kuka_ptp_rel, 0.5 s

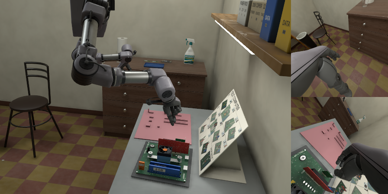R joints -17 52 109 76 -57 -77, 387 -414 161, 29 -12 -95, 23 97 -6, 14, tips 15 33 124, 22 62 125, 5 61 125, -11 40 65, -27 38 58. L joints -29 -2 123 -27 -100 139, 218 359 139, 38 2 -92, 69 -67 27, 96, tips 15 12 123, 26 -105 124, 5 -106 125, -16 -106 122, -40 -102 103. Torso joints 618. Base. Camera 118 -1449 713, 12 92 -38, 99 -11 4

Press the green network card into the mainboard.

R: PTP_REL {A1 -2.86, A2 2.58, A3 3.21, A4 -1.49, A5 2.44, A6 3.37}
L: PTP_REL {A1 -0.12, A2 -0.12, A3 0.00, A4 -0.08, A5 0.10, A6 -0.02}
